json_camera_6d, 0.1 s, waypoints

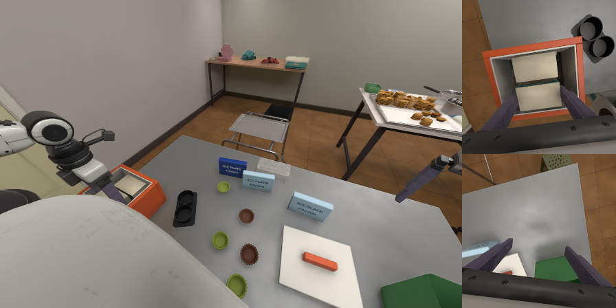R 480 142 353, 0 75 66, 69 48 -54, 128. L -377 141 488, -1 75 66, 89 30 -33, 94. Base. Camera 521, 0 -75 -66
{"right": {"position": [0.480, 0.142, 0.353], "rotation": [0.724, -0.457, 0.516, 0.690, 0.479, -0.543], "gripper": 0.128}, "left": {"position": [-0.377, 0.141, 0.488], "rotation": [0.448, -0.587, 0.675, 0.894, 0.300, -0.333], "gripper": 0.094}, "base": [0.000, 0.000, 0.000]}

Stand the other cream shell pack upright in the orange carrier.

{"right": {"position": [0.480, 0.142, 0.353], "rotation": [0.720, -0.460, 0.520, 0.694, 0.476, -0.540], "gripper": 0.128}, "left": {"position": [-0.377, 0.151, 0.495], "rotation": [0.441, -0.592, 0.674, 0.897, 0.295, -0.328], "gripper": 0.105}, "base": [0.000, 0.000, 0.000]}
